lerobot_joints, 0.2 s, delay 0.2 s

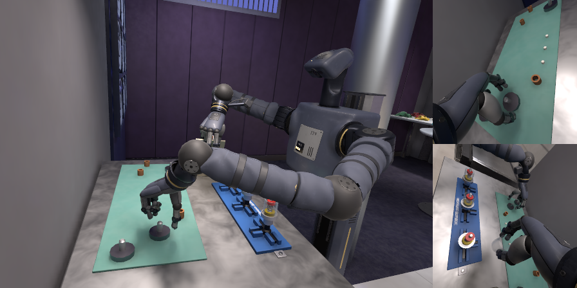R joints 107 45 -90 117 92 -61 24, 470 -62 1012, 0 0 -100, 61 79 0, 28, tips 15 24 125, 24 67 126, 6 68 125, -10 42 56, -22 41 51. L joints 77 32 -62 63 88 -70 -28, 686 175 914, -1 0 -100, -60 80 0, 61, tips 14 -9 124, 24 -85 126, 6 -85 125, -10 -40 66, -21 -40 59. Torso joints 600. Base. Camera 777 749 1281, -35 -90 -27, -94 34 8
{"right_j1.pos": 107.3, "right_j2.pos": 44.6, "right_j3.pos": -90.2, "right_j4.pos": 116.8, "right_j5.pos": 92.1, "right_j6.pos": -60.6, "right_j7.pos": 23.9, "right_grip.pos": 29, "right_thumb_x.pos": 14.7, "right_thumb_y.pos": 23.9, "right_thumb_z.pos": 124.6, "right_index_x.pos": 24.2, "right_index_y.pos": 66.9, "right_index_z.pos": 126.1, "right_middle_x.pos": 6.0, "right_middle_y.pos": 67.5, "right_middle_z.pos": 125.1, "right_ring_x.pos": -10.4, "right_ring_y.pos": 42.1, "right_ring_z.pos": 56.1, "right_little_x.pos": -21.9, "right_little_y.pos": 41.4, "right_little_z.pos": 50.6, "left_j1.pos": 77.3, "left_j2.pos": 31.9, "left_j3.pos": -62.4, "left_j4.pos": 62.8, "left_j5.pos": 87.6, "left_j6.pos": -70.2, "left_j7.pos": -27.7, "left_grip.pos": 64, "left_thumb_x.pos": 14.5, "left_thumb_y.pos": -8.7, "left_thumb_z.pos": 124.3, "left_index_x.pos": 24.1, "left_index_y.pos": -85.1, "left_index_z.pos": 125.5, "left_middle_x.pos": 6.1, "left_middle_y.pos": -84.7, "left_middle_z.pos": 125.0, "left_ring_x.pos": -10.1, "left_ring_y.pos": -40.3, "left_ring_z.pos": 66.1, "left_little_x.pos": -21.2, "left_little_y.pos": -39.5, "left_little_z.pos": 59.1, "t1.pos": 599.9, "forward.pos": 0.0, "left.pos": 0.0, "turn_left.pos": 0.0}

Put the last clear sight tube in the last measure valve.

{"right_j1.pos": 111.4, "right_j2.pos": 41.4, "right_j3.pos": -89.3, "right_j4.pos": 125.6, "right_j5.pos": 90.4, "right_j6.pos": -61.9, "right_j7.pos": 37.4, "right_grip.pos": 14, "right_thumb_x.pos": 18.7, "right_thumb_y.pos": 41.9, "right_thumb_z.pos": 120.6, "right_index_x.pos": 23.1, "right_index_y.pos": 56.1, "right_index_z.pos": 123.1, "right_middle_x.pos": 5.9, "right_middle_y.pos": 60.9, "right_middle_z.pos": 122.7, "right_ring_x.pos": -10.6, "right_ring_y.pos": 42.3, "right_ring_z.pos": 56.0, "right_little_x.pos": -21.1, "right_little_y.pos": 40.6, "right_little_z.pos": 51.1, "left_j1.pos": 77.2, "left_j2.pos": 30.9, "left_j3.pos": -62.4, "left_j4.pos": 60.6, "left_j5.pos": 87.3, "left_j6.pos": -69.4, "left_j7.pos": -29.1, "left_grip.pos": 63, "left_thumb_x.pos": 14.5, "left_thumb_y.pos": -9.5, "left_thumb_z.pos": 124.3, "left_index_x.pos": 24.1, "left_index_y.pos": -85.2, "left_index_z.pos": 125.5, "left_middle_x.pos": 6.0, "left_middle_y.pos": -84.2, "left_middle_z.pos": 124.8, "left_ring_x.pos": -10.1, "left_ring_y.pos": -40.3, "left_ring_z.pos": 66.1, "left_little_x.pos": -20.9, "left_little_y.pos": -39.5, "left_little_z.pos": 59.2, "t1.pos": 599.9, "forward.pos": 0.0, "left.pos": 0.0, "turn_left.pos": 0.0}
